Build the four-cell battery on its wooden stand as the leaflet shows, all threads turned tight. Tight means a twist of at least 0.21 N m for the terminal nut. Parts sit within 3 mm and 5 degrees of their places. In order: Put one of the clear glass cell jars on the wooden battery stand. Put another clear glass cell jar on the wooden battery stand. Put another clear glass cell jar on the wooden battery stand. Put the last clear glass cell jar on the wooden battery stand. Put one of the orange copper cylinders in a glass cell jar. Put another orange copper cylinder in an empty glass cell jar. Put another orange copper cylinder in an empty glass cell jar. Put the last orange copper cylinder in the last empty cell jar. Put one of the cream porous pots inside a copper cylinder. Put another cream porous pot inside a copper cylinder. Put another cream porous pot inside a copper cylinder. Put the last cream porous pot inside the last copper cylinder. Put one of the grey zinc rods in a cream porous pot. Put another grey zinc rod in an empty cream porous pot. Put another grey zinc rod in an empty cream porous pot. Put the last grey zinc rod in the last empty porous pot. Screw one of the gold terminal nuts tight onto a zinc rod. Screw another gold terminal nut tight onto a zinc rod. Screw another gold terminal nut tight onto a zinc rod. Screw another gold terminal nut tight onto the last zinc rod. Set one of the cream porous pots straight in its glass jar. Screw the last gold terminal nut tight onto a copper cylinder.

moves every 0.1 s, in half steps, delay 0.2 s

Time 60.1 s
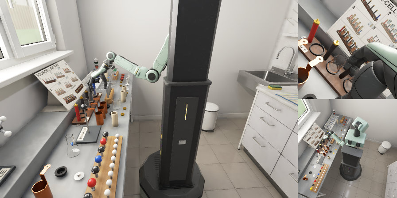C526 R410615536499600500404499473076t519509649i531603650m508604650r487549580e518589527

R592526479501536499500
R579538475501532499500
R562542475500524497500
R538534482499514499500
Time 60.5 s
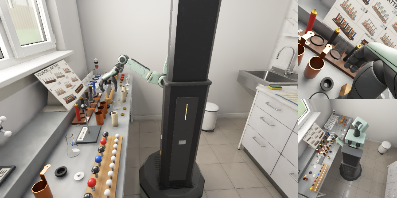C526 R430620533499600500400499501076t519509649i531603650m508604650r487549580e541595520

R518524490500508500500
R507512496
hold
hold
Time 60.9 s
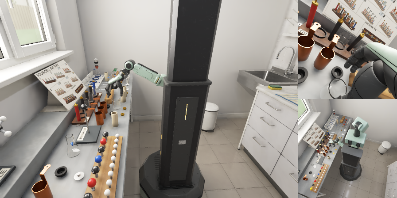C526 R437626529500600500401500511076t519509649i531603650m508604650r487549580e549595518

R501506501
R501516501
R504528504
R506536506501498499500
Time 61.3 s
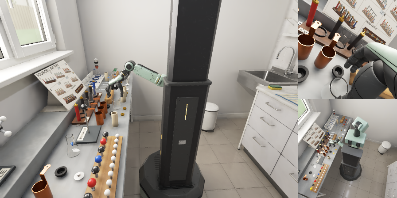C526 R437628529500600500401500511076t519509649i531603650m508604650r487549580e549595518

R504538504
R501536501500500500500t500502500i500499500m500498500
R500526500t500505500i500496500m500495500
R500516500
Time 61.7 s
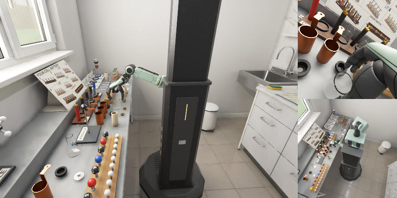C526 R438636530501600500401501510075t519509649i531603650m508603650r487549580e551595517

R500508500t500504500i500496500m500495500
Rt500503500i500495500m500494500
Rt500503500i500495500m500494500
Rt500504500i500495500m500494500
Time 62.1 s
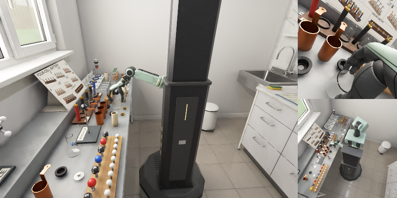C526 R438638530501600500401500511063t519514649i531597650m508596650r487549580e552595517

Ri500494500m500494500
Rt500504500i500494500m500494500
Rt500504500i500494500m500499500
Rt500501500i500499500m500498499
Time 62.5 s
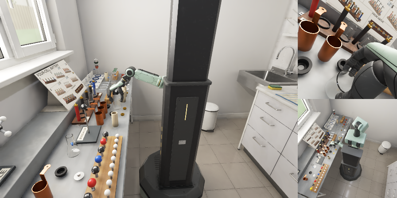C526 R438638530500600500401500511053t520517649i531590650m508590651r487549580e552595517

Rt500509499i499496499m500494498r500500498
Rt501518497i499492498m500490497r500500496
R500498500t502525496i499488498m500488497
R500488497t502523496r500500497
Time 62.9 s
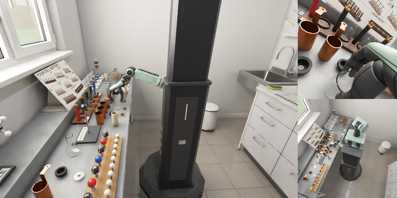C526 R438638530501600500401501511051t519519649i531589650m508588650r487549578e552595517

R499474493500498500500t501524496i498487498m500487497r500500497
R493454484500494500500r500500497
R487434473500490500500t501525495r500500497
R480418460500486500500r500501497
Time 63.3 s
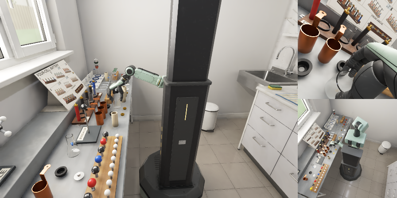C526 R438633529500600500400500508050t520519649i531588650m508588650r487549573e550595518

R473412450499482499500
R466416443499476499500r500501497
R456426436499472499500
R445442431500470500500r500501498
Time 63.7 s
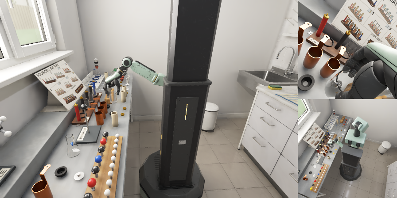C526 R432615518500600500400500495050t520519649i531588650m508588650r487550570e539594518

R434456428500466500500
R425468433499462499500
R418476440497462500500
R410482452499462501500
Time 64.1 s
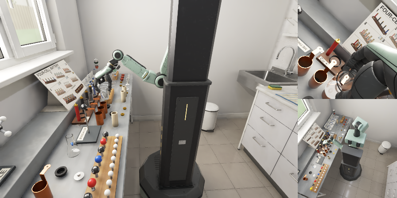C526 R418604503501600501405501469050t520519649i531588650m508588650r487551568e519589517

R405490459499464501500
R408506470499466501500
R417526481499470501500
R434556490499478501500
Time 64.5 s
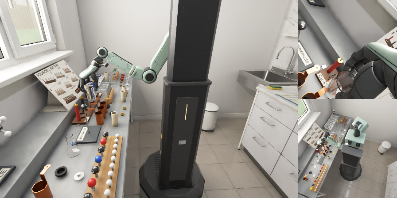C526 R398603493502600501417502444050t520519649i531588650m508588650r487551568e498579516

R449580494499484504500
R462586498499488504500
R470576501500492503500
R480554503499496501500
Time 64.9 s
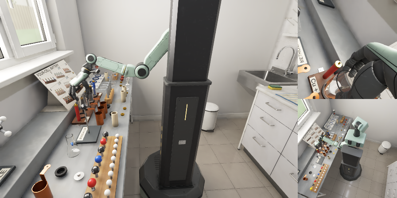C526 R386618491501600501426502433050t520519649i531588650m508588650r487551568e489573516

R489534503499498501500
R494516503500498503500
hold
hold
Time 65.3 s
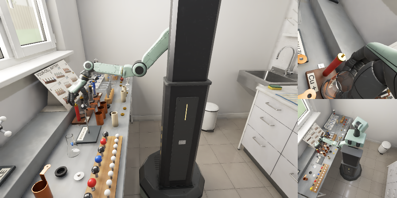C526 R382626492501600501428501430050t520519649i531588650m508588650r487551568e486570517

hold
R499508499
R497516497499500501500
R499524499
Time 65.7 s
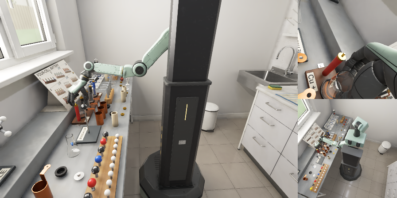C526 R382627492500600501428501430050t520519649i531588650m508588650r487551568e486570517

R500530500499500501500
R500526500
R500518500
hold
